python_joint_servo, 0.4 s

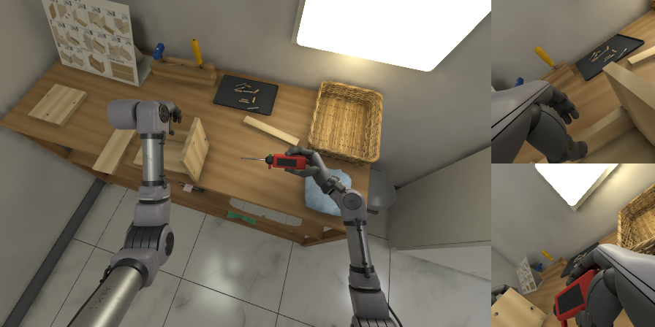R joints -3 12 105 79 -41 19, 518 -141 891, 21 97 -14, 98 -21 3, 30, tips -10 23 119, 22 62 124, 5 74 126, -14 78 122, -32 64 109. L joints 33 1 84 9 -81 -10, 644 248 901, 0 -3 -100, -98 20 0, 36, tips 15 -21 125, 23 -72 125, 5 -72 125, -13 -73 122, -34 -73 110. Torso joints 438. Base. Head 0 66. Camera 219 0 1528, 41 0 -91, 0 -100 0
right.servo_j([-0.048, 0.215, 1.832, 1.386, -0.717, 0.334])
right.gripper.move(0.030)
right.move_thumb(-0.010, 0.023, 0.119)
right.move_index(0.022, 0.062, 0.124)
right.move_middle(0.005, 0.074, 0.126)
right.move_ring(-0.014, 0.078, 0.122)
right.move_little(-0.032, 0.064, 0.109)
left.servo_j([0.577, 0.009, 1.470, 0.154, -1.412, -0.171])
left.gripper.move(0.036)
left.move_thumb(0.015, -0.021, 0.125)
left.move_index(0.023, -0.072, 0.125)
left.move_middle(0.005, -0.072, 0.125)
left.move_ring(-0.013, -0.073, 0.122)
left.move_little(-0.034, -0.073, 0.110)
torso.move(0.438)
base.move(0.000, 0.000, 0.000)
head.move(0.000, 1.150)

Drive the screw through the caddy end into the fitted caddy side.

right.servo_j([-0.047, 0.216, 1.832, 1.387, -0.717, 0.335])
right.gripper.move(0.015)
right.move_thumb(0.011, 0.066, 0.104)
right.move_index(0.020, 0.040, 0.113)
right.move_middle(0.005, 0.055, 0.120)
right.move_ring(-0.013, 0.070, 0.121)
right.move_little(-0.031, 0.065, 0.109)
left.servo_j([0.546, 0.010, 1.393, 0.158, -1.305, -0.188])
left.gripper.move(0.037)
left.move_thumb(0.014, -0.021, 0.124)
left.move_index(0.023, -0.073, 0.126)
left.move_middle(0.005, -0.073, 0.125)
left.move_little(-0.033, -0.073, 0.110)
